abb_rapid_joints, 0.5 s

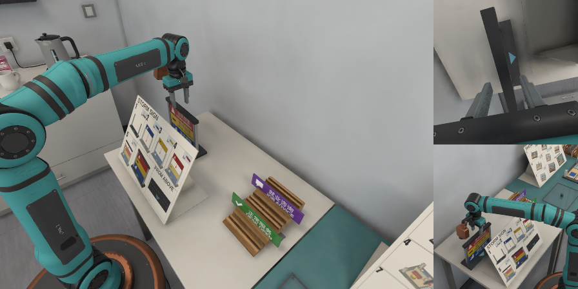R joints -4 0 92 0 87 -69, 662 46 227, 1 0 -100, -96 29 -1, 50. Base. Camera 73 -543 716, 62 42 -66, 58 -82 3
MoveAbsJ [-4.4,0.3,92.4,-0.2,86.8,-68.8], vmax, fine, tool0;
g_MoveTo 50.2;
Set_base [0.0,0.0,0.0];

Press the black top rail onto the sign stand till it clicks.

MoveAbsJ [-5.4,-1.1,85.1,0.0,96.0,-67.9], vmax, fine, tool0;
Set_base [0.0,-0.2,0.0];
